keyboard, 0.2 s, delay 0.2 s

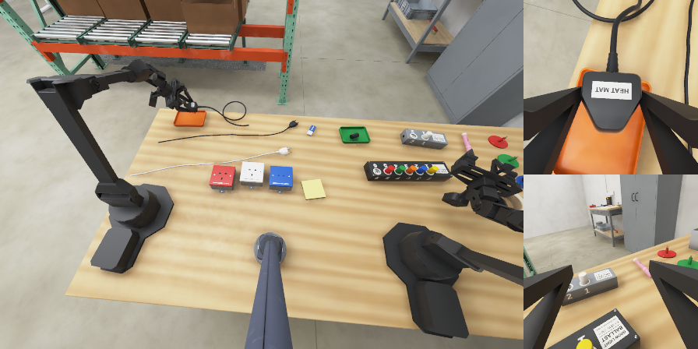R 676 474 335, 50 11 86, 86 6 -51, 66. L -314 573 683, 51 85 10, 16 2 -99, 49. Camera 652, 0 86 50, 100 0 0

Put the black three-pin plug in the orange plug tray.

L> f1 x5
